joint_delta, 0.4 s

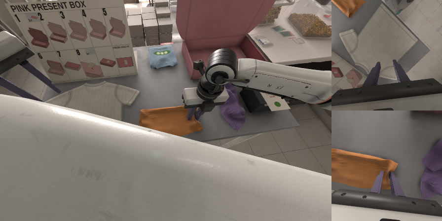R joints 78 24 -90 111 -101 87 -115, 366 -40 813, -1 4 -100, 38 -92 -4, 24. L joints 120 108 -100 129 -85 110 -84, 251 450 942, 0 -1 -100, -96 29 0, 46. Torso joints 314. Base. Head 15 62. Camera 132 17 1264, 45 12 -88, 26 -97 0

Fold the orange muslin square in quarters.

R494499500497500492496493 L500499500499500500500500 B500500500
